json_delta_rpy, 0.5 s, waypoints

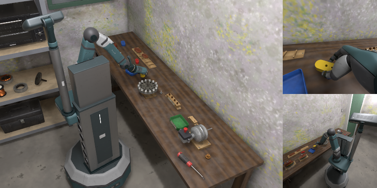R 32 -495 847, 41 -43 -80, -71 -70 0, 19, tips 15 22 124, 15 68 126, 6 44 67. Base. Camera -1386 520 2035, 64 -45 -63, -57 -82 0

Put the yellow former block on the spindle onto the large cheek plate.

{"arm": {"position": {"x": 97.2, "y": -7.8, "z": 67.1}, "rotation": {"roll": 0.1, "pitch": 0.2, "yaw": 11.5}, "grip": 0.04, "thumb": {"thumb_x": 1.2, "thumb_y": 13.1, "thumb_z": -2.8}, "index": {"index_x": 2.0, "index_y": -12.7, "index_z": -3.1}, "middle": {"middle_x": 0.0, "middle_y": 1.0, "middle_z": -2.9}}, "base": {"forward": 0.1, "left": 0.0, "turn_left": 0.0}}
